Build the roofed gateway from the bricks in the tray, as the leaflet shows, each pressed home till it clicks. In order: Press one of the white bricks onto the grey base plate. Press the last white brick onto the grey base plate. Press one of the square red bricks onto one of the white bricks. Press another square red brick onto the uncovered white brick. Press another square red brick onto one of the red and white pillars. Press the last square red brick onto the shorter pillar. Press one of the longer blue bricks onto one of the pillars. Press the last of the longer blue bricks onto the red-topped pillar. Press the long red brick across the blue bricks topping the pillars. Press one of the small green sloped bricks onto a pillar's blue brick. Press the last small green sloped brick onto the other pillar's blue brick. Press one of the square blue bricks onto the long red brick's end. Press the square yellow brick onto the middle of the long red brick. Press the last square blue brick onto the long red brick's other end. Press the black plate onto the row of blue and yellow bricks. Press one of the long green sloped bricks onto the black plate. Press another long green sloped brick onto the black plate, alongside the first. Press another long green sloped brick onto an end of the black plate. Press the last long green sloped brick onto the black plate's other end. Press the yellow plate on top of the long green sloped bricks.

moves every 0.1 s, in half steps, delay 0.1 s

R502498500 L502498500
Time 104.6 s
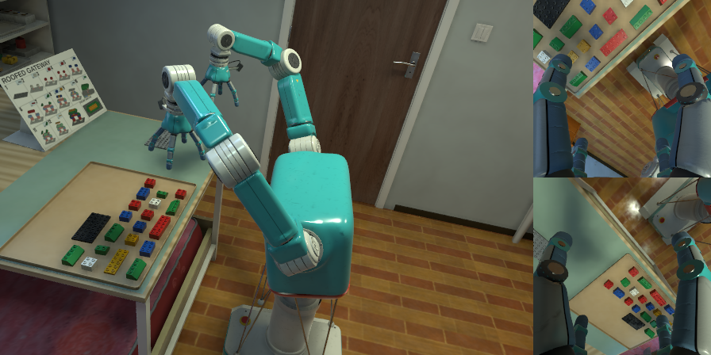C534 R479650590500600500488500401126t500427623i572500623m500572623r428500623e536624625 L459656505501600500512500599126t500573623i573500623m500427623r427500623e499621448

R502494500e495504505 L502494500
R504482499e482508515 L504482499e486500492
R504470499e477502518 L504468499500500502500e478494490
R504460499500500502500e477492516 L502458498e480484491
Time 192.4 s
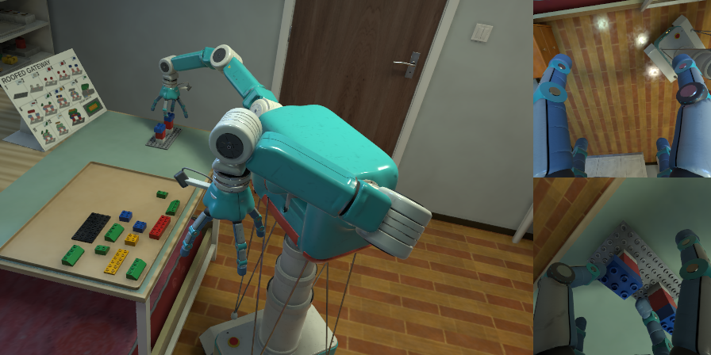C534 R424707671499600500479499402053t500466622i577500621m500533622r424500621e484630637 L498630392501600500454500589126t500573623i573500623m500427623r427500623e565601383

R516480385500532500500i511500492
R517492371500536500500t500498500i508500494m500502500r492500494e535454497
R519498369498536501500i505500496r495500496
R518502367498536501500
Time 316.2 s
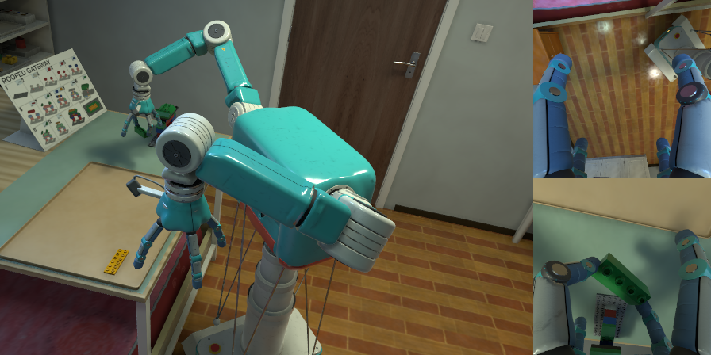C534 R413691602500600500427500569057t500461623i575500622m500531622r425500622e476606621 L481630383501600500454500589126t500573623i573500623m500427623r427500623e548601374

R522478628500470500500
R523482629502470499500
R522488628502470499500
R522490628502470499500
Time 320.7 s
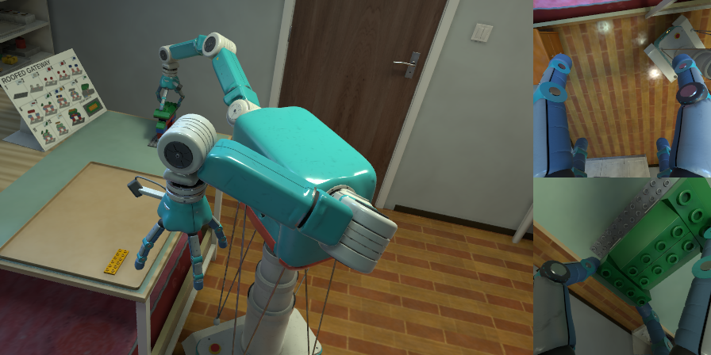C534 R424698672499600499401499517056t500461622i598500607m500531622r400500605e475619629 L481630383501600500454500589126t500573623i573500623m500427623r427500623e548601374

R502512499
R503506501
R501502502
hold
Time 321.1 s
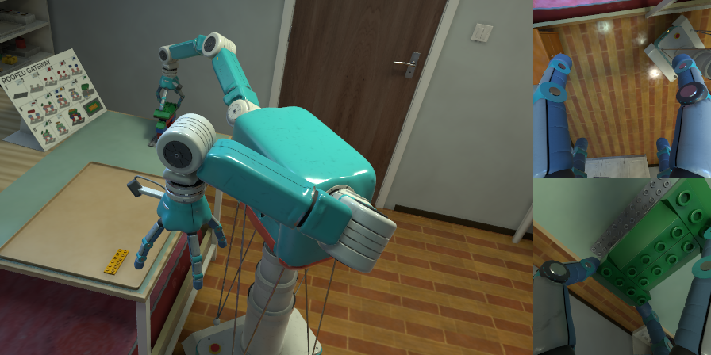C534 R424698672499600498401500517056t500461622i598500607m500531622r400500605e476619629 L481630383501600500454500589126t500573623i573500623m500427623r427500623e548601374

hold
Rt500527491i501500499m500464481
Rt500523495i500500499m500472489
Rt500504504i499500501m500492502r501500501
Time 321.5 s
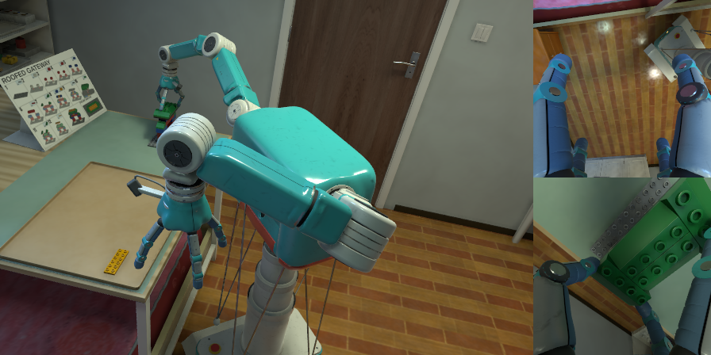C534 R424698672499600498401500517057t500460622i598500606m500530622r400500605e475619629 L481630383501600500454500589126t500573623i573500623m500427623r427500623e548601374

Rt500482505i498500502m500520506r502500502
Rt500469500m500539501r503500503
Rt500471497m500536499
R502498499t500484496m500526495
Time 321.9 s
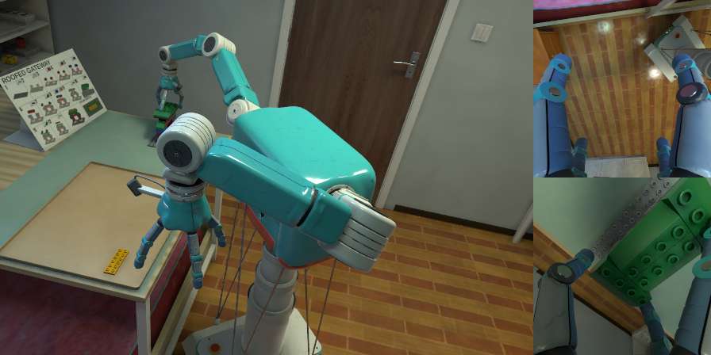C534 R424698672500600498401500517089t500444627i598500607m500547628r403500607e475619629 L481630384501600500454500589126t500573623i573500623m500427623r427500623e548601374

Rt500493498
hold
Rt500498499
R501492502t500505500i498500502m500497500
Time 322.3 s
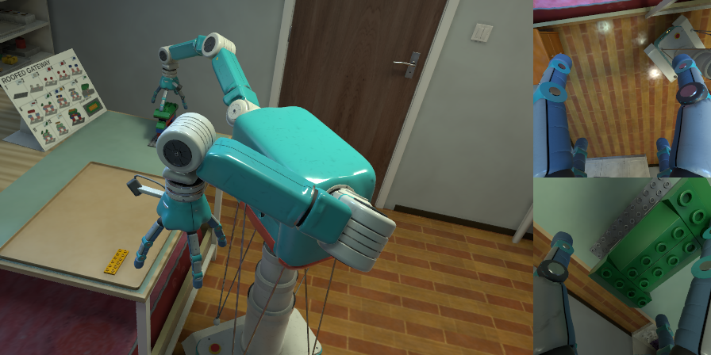C534 R424698672500600498401500517126t500427623i598500607m500572624r403500608e475619629 L481630384501600500454500589126t500573623i573500623m500427623r427500623e548601374

R501472502t500513500m500488500
R500450494t500512500i499500501
R500442464t500510499m500490499
R501448428t500507499m500490499
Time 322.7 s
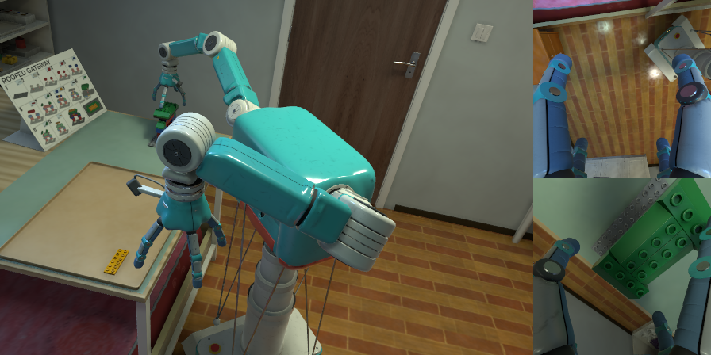C534 R424693672500600498401500517111t500438624i596500609m500562624r403500608e477617628 L481630384501600500454500589126t500573623i573500623m500427623r427500623e548601374

R501468396t500505500m500489500
R500486377t500505500m500488500
R498498372t500506500m500488498
R498502372t500507500m500488496
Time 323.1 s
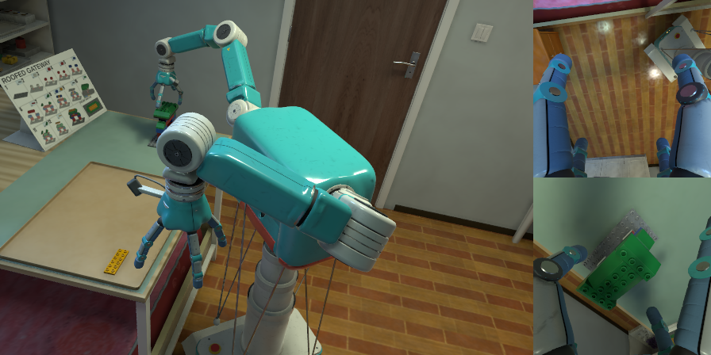C534 R424686651500600499401500517092t500445623i596500608m500550623r403500608e486606625 L481630384501600500454500589126t500573623i573500623m500427623r427500623e548601374

R500506369t500508500m500488492e506472479
R500508369500502500500t500508500m500486490
R500512369t500508498m500488492
R498516372t500508495m500489496
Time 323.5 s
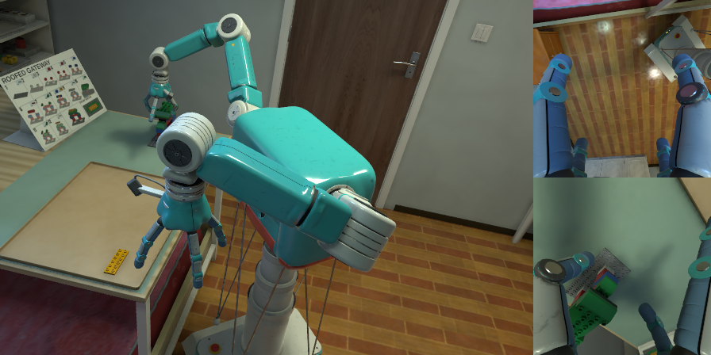C534 R424687623500600499401500517066t500454623i596500608m500534616r403500608e487599621 L481630384501600500454500589126t500573623i573500623m500427623r427500623e548601374

R500518371t500510492m500490499
R499518374t500512490m500488499
R500520371t500511493m500494499
R499520374t500508496m500494499
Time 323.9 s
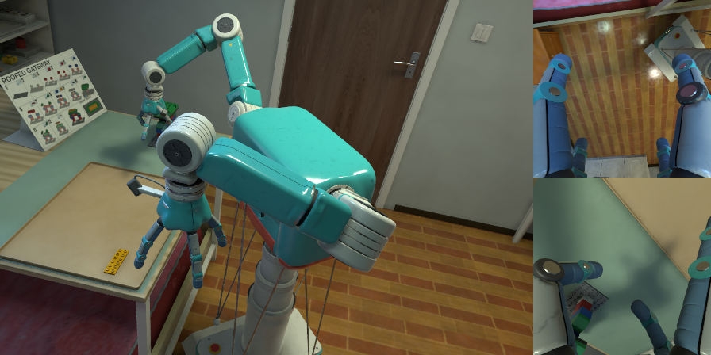C534 R423691595500600500401500517041t500467615i596500608m500522612r403500608e481601620 L481630384501600500454500589126t500573623i573500623m500427623r427500623e548601374

R499518386499500498500t500506499m500497500
R500514401t500505500
R500512407498502501500t500505500e424658518
R498512401t500506500e415656485
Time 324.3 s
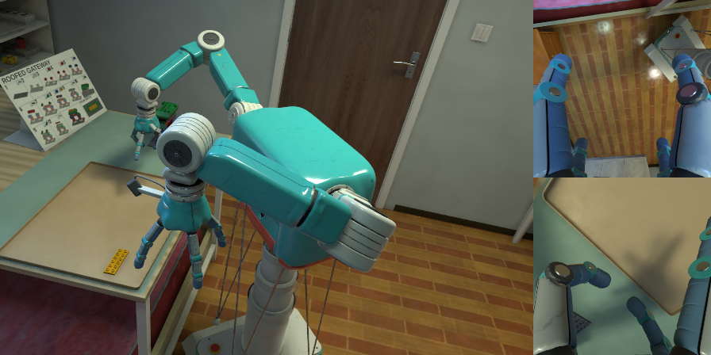C534 R423696571501600500401501517027t500476611i596500608m500516611r404500608e467622625 L481630383501600500454500589126t500573623i573500623m500427623r427500623e548601374

R499514392t500505500
R500516382t500501499
R500518375t500502498i499500501m500495497r501500501
R500518371t500501499i499500500m500499499r501500500
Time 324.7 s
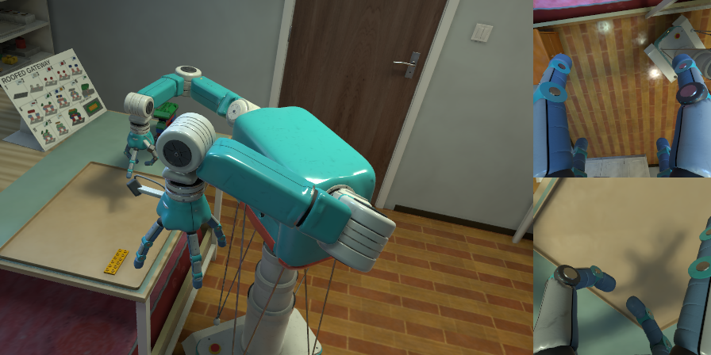C534 R423699548500600499402500518021t500482611i596500608m500516611r404500608e448651616 L481630384501600500454500589126t500573623i573500623m500427623r427500623e548601374

R502518370t500503499i499500501m500496498r501500501e433542383
R502520370500500500500t500502501i501500499m500502501r499500499e442524380
R501518373t500501501
R501518373e466514376
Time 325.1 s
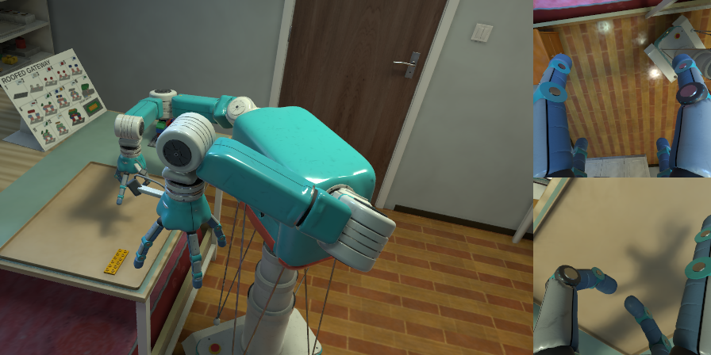C534 R423703520500600499402501518016t500484610i594500610m500513610r406500610e432662591 L481630384501600500454500589126t500573623i573500623m500427623r427500623e548601374

R500518371m500502501e475498377
R501518373e486500378
R500520375
R499524386
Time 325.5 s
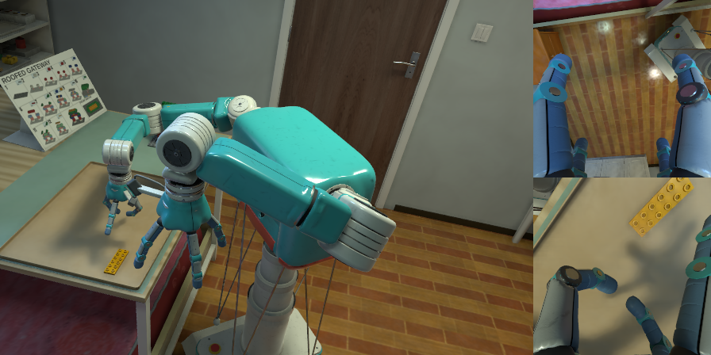C534 R422708492501600500402501518018t500484611i595500610m500516611r405500610e427664564 L481630384501600500454500589126t500573623i573500623m500427623r427500623e548601374

R501526403501500502500
R502524425
R501520447
R501512472
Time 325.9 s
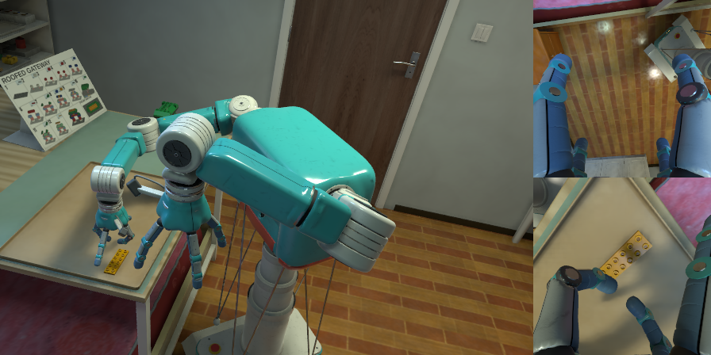C534 R422713470501600501402501518018t500484611i595500610m500516611r405500610e429666542 L481630383501600500454500589126t500573623i573500623m500427623r427500623e548601374

hold
hold
hold
R503534501
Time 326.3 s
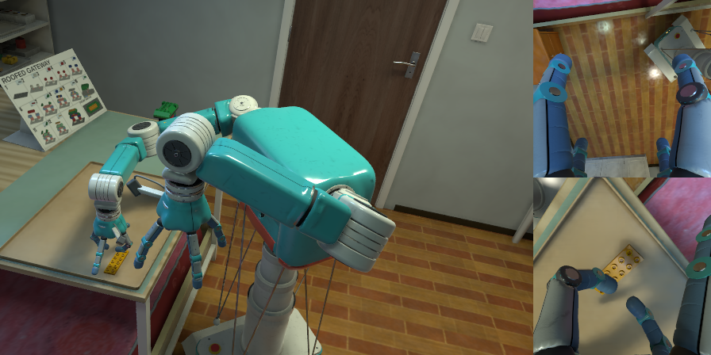C534 R422715467500600500402500518018t500484611i595500610m500516611r405500610e431667539 L481630384501600500454500589126t500573623i573500623m500427623r427500623e548601374

R503566503498500501500
R504564505
R501540504
R503524501
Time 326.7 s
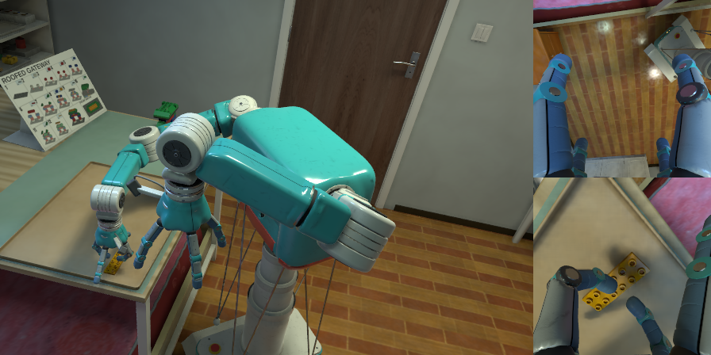C534 R423726467500600500402500518018t500484611i595500610m500516611r405500610e432672539 L481630384501600500454500589126t500573623i573500623m500427623r427500623e548601374

R503514501
R500508500
R500504500
hold
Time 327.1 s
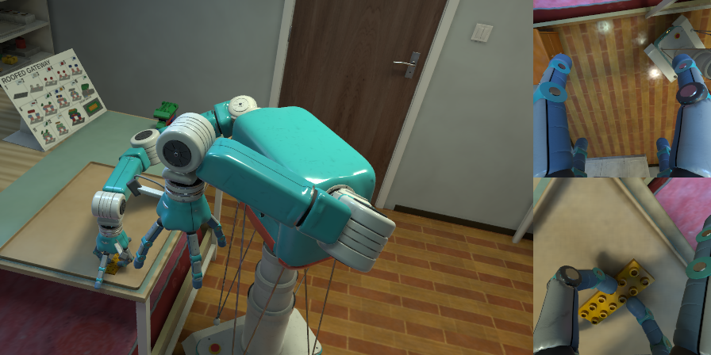C534 R423730467500600499402500518018t500484611i595500610m500516611r405500610e433674539 L481630384501600500454500589126t500573623i573500623m500427623r427500623e548601374

R503498501
hold
hold
Rt500504500m500496500
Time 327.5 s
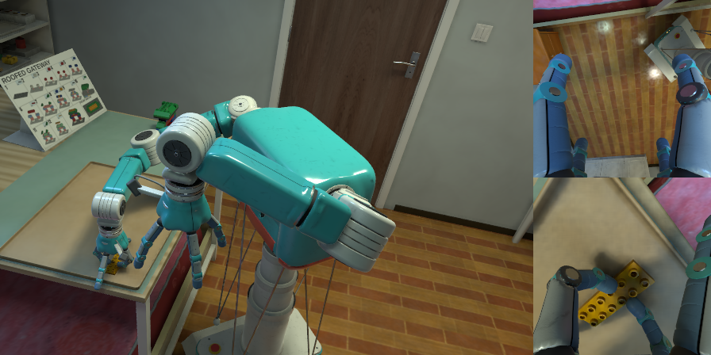C534 R423731467500600499402500518018t500484611i595500610m500516611r405500610e433674539 L481630383501600500454500589126t500573623i573500623m500427623r427500623e548601374

R501500502t500505500m500495500
hold
R501502502t500501499i501500499m500498499r499500499
Rt500503497i499500500m500494496r501500500
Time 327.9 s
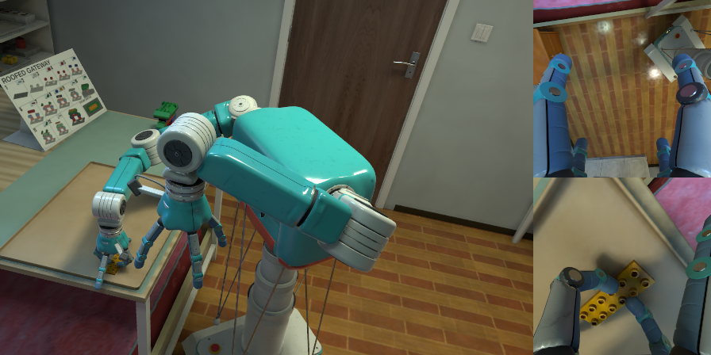C534 R423730467500600499402500518016t500486612i595500610m500515612r405500610e433674539 L481630384501600500454500589126t500573623i573500623m500427623r427500623e548601374

Ri498500502r502500502
Rt500504497i497500502r503500502
Ri498500501r502500501
hold
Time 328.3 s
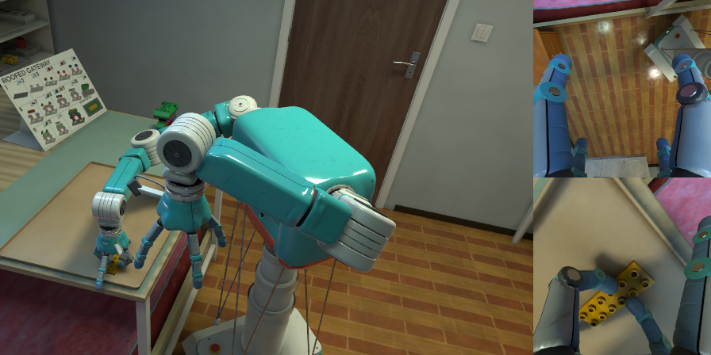C534 R423731467500600499402500518016t500485611i591500613m500514611r409500613e433675539 L481630383501600500454500589126t500573623i573500623m500427623r427500623e548601374

Ri496500503r504500503
hold
R501500502i495500503r505500503
R501498502
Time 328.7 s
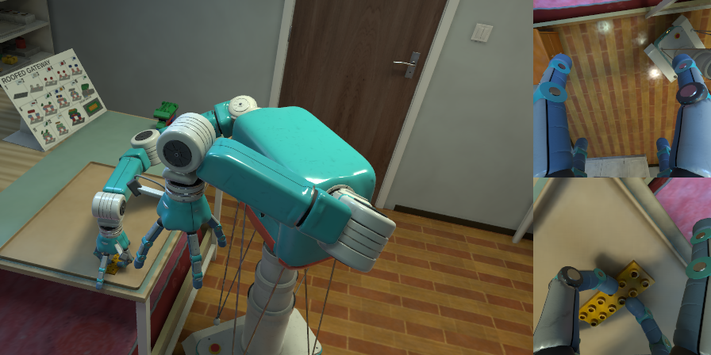C534 R423731467500600499402500518016t500485611i588500615m500514611r412500615e433675539 L481630383501600500454500589126t500573623i573500623m500427623r427500623e548601374

R501494502
R500490500
R502484499
R502476499
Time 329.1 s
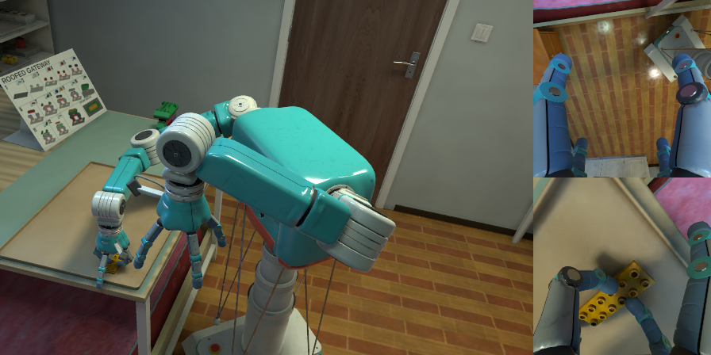C534 R423730467500600499402500518016t500485611i585500617m500514611r415500617e433674539 L481630383501600500454500589126t500573623i573500623m500427623r427500623e548601374

R501466502
R500450513
R500438532
R500440570
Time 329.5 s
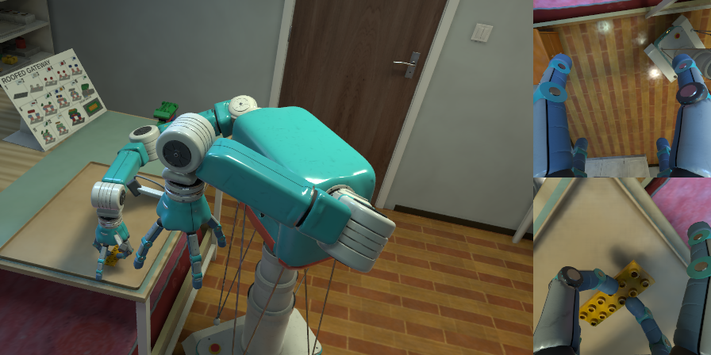C534 R423721469500600499402500518016t500485611i585500617m500514611r415500617e431671541 L481630383501600500454500589126t500573623i573500623m500427623r427500623e548601374

R499448604
R498460625
R498466632e495478627
R499468633
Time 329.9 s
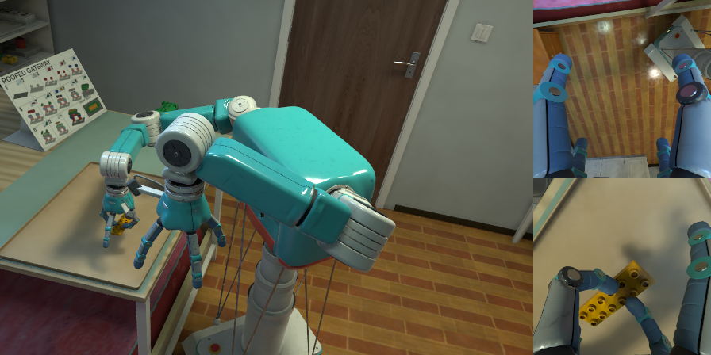C534 R422712491500600499402500518016t500485611i585500617m500514611r415500617e428668560 L481630384501600500454500589126t500573623i573500623m500427623r427500623e548601374

R500468631
R499468633501498497500
R499468633
R498468630
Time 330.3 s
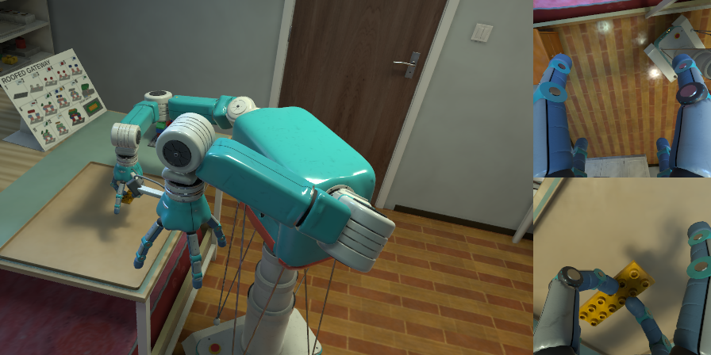C534 R421705520500600499402500518016t500485611i585500617m500514611r415500617e431661588 L481630384501600500454500589126t500573623i573500623m500427623r427500623e548601374

R498466632
R498466632
R498468632
R498468632
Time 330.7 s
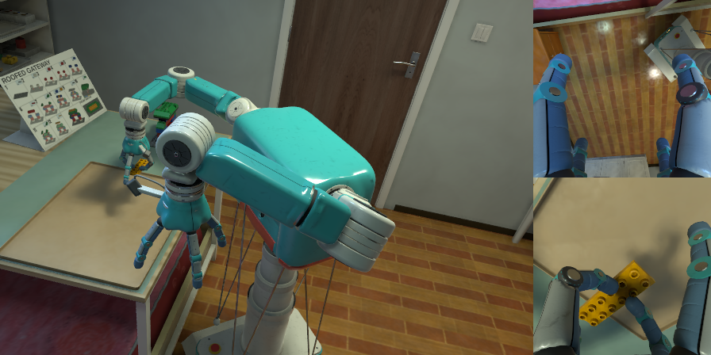C534 R421699548500600499402500517015t500486611i585500617m500514611r415500617e445648613 L481630384501600500454500589126t500573623i573500623m500427623r427500623e548601374

R498466632
R496466632
R497466634e597370501
R497466634e585400490
